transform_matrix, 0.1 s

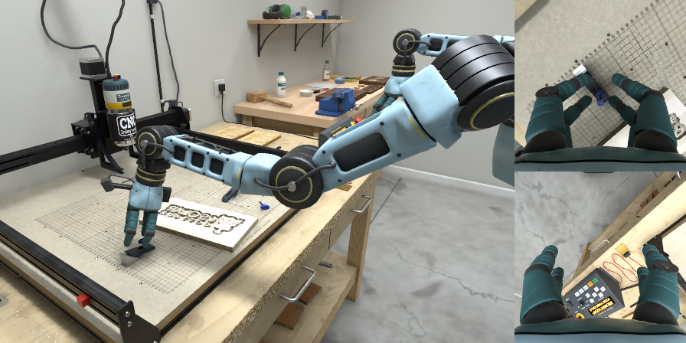R 570 13 209, 0 0 -100, 0 100 0, 112, tips 19 -66 131, 19 66 131, -19 66 131, -19 -66 131. L 368 738 50, -3 32 -95, 99 13 1, 29, tips 19 23 131, 19 -22 131, -19 -21 131, -19 21 131. Camera -309 598 481, 90 -18 -40, -20 -98 0
right matrix: -1.000 -0.001 -0.003 0.570 -0.001 1.000 -0.002 0.013 0.003 -0.002 -1.000 0.209; gripper: 0.112; thumb: 0.019 -0.066 0.131; index: 0.019 0.066 0.131; middle: -0.019 0.066 0.131; ring: -0.019 -0.066 0.131
left matrix: -0.127 0.991 -0.034 0.368 0.939 0.131 0.319 0.738 0.321 0.009 -0.947 0.050; gripper: 0.029; thumb: 0.019 0.023 0.131; index: 0.019 -0.022 0.131; middle: -0.019 -0.021 0.131; ring: -0.019 0.021 0.131

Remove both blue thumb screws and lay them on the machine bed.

right matrix: -1.000 -0.001 -0.001 0.570 -0.001 1.000 -0.001 0.013 0.001 -0.001 -1.000 0.209
left matrix: 0.395 0.910 0.125 0.377 0.867 -0.414 0.277 0.737 0.304 -0.001 -0.953 0.052; gripper: 0.032; thumb: 0.019 0.025 0.131; index: 0.019 -0.025 0.131; middle: -0.019 -0.024 0.132; ring: -0.019 0.023 0.131
